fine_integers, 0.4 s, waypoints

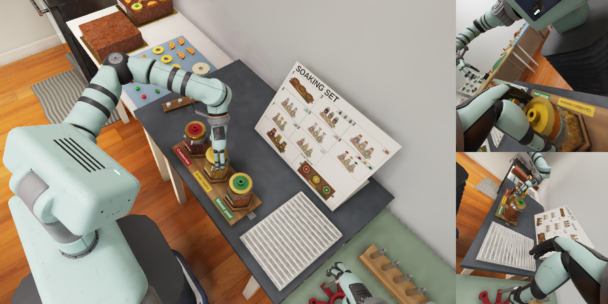R 442 -372 1052, 0 0 -100, 51 86 0, 67, tips 13 0 104, 20 79 106, 6 79 106. L 461 118 965, 0 0 -100, 43 90 0, 77, tips 13 5 104, 20 -84 105, 5 -84 105. Base. Camera 189 -282 1745, 33 42 -84, 81 -59 2
44244,-37154,105204,8380,30270,-33,6665,1279,-23,10446,1963,7858,10564,560,7946,10564,46094,11755,96535,-6934,-30617,-49,7664,1307,547,10450,2007,-8377,10549,544,-8377,10500,0,0,0

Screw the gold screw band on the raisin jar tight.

44146,-37028,105299,8377,30247,-52,6672,1284,-27,10445,1960,7875,10562,555,8019,10549,46062,11945,96596,6202,-30792,-63,7674,1307,638,10446,2049,-8338,10552,538,-8391,10494,-14,-4,-2
